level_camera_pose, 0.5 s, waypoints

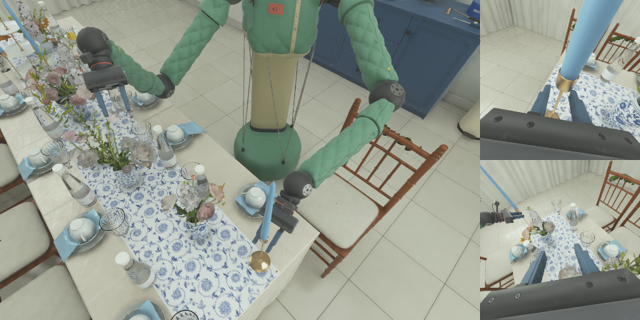R -379 530 603, 30 62 -72, -92 -1 -39, 54. L 62 776 277, -53 47 -71, -80 0 60, 36. Camera 954, -1 79 61, 100 1 0
R405633401530562428408499461054 L515694319447547429420500560036

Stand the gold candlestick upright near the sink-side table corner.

R405632401 L524689331447547429420500560044
